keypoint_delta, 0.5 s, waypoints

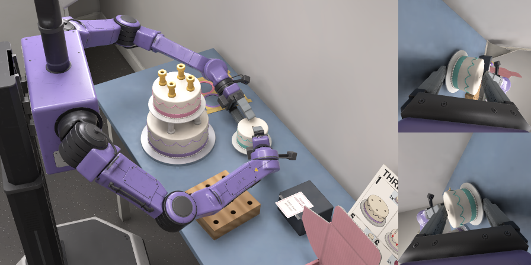R 201 1421 1446, 1 49 87, 15 86 -48, 84. L 168 1420 1552, 52 45 -72, 15 -88 -45, 86. Base. Camera 1474, 0 69 72, 100 -1 0

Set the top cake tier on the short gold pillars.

R501497497501483500495483519 L503493493499514502499502505 B500500500
